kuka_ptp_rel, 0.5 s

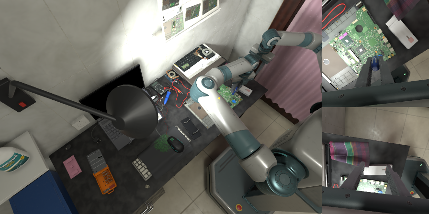R joints 72 62 -63 122 88 -103 -32, 497 -349 148, 0 0 -100, -100 1 0, 61. L joints 98 -4 -101 96 97 -78 71, 477 -159 118, 0 0 -100, -47 -88 0, 19. Torso joints 625. Base. Camera 252 577 1131, 39 -27 -88, -65 -76 -5

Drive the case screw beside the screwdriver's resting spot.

R: PTP_REL {A1 -0.07, A2 0.03, A3 -0.03, A4 0.03, A5 -0.07, A6 0.08, A7 -0.01}
L: PTP_REL {A1 2.31, A2 -0.34, A3 -2.58, A4 0.48, A5 2.15, A6 2.83, A7 60.97}
L: GRIP(0.0)
